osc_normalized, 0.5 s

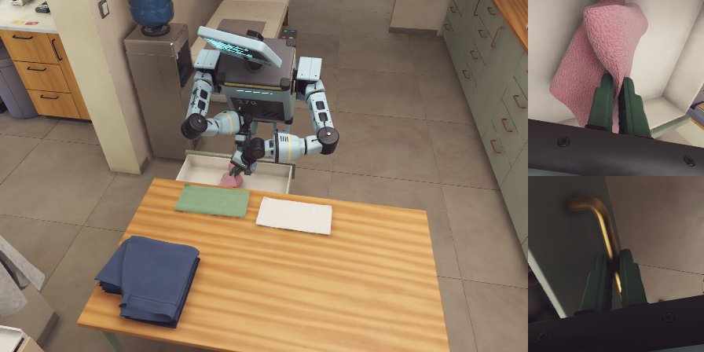R 288 -62 718, 60 -1 -80, -80 -1 -60, 10. L 472 -49 782, 1 -56 -83, 0 -83 56, 7. Base. Camera 1740 327 2033, -71 -13 -69, -17 98 0

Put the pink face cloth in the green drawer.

[0.000, 0.000, 0.000, 0.000, 0.000, 0.000, 0.99, -0.001, 0.343, -0.017, 0.000, 0.000, 0.000, 0.91, 0.000, 0.000, 0.000]
